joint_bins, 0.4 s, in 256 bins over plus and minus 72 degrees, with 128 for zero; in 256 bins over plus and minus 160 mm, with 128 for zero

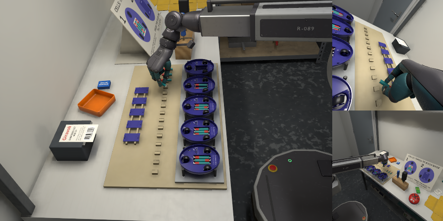R joints 18 83 146 34 -70 -72, 705 -100 66, -2 0 -100, 70 72 -2, 0, tips 15 40 121, 16 62 122, 6 33 74, -8 29 68, -17 31 60. Torso joints 689. Base. Camera 546 790 778, 13 -71 -69, -99 -8 -10

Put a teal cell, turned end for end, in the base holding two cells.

120 129 65 89 161 215 0 128 128 128 128 128 128 128 128 128 128 128 128 128 128 128 128 128 128 128
